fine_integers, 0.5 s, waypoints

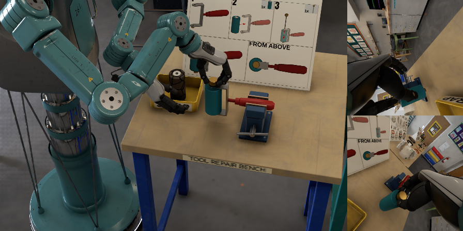R 510 -158 168, 1 0 -100, 99 -11 1, 22, tips 13 27 124, 24 64 125, 7 63 125. L 406 -191 120, 72 24 -65, -31 95 0, 66, tips 15 -6 124, 21 -87 126, 4 -88 126. Base. Camera 494 -1429 1245, -6 72 -69, 100 4 -5
51038,-15781,16784,23360,20974,117,2192,1346,2683,12417,2414,6411,12506,658,6339,12462,40609,-19109,11959,-3632,22543,1653,6629,1526,-612,12448,2114,-8711,12580,359,-8771,12585,0,0,0

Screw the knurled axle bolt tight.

51015,-15853,17067,9391,29966,59,3375,1539,2228,12418,2423,7095,12503,660,7080,12463,40611,-19134,11944,-3630,22543,1655,6641,1544,-622,12451,2109,-8801,12579,363,-8791,12587,8,-13,-1
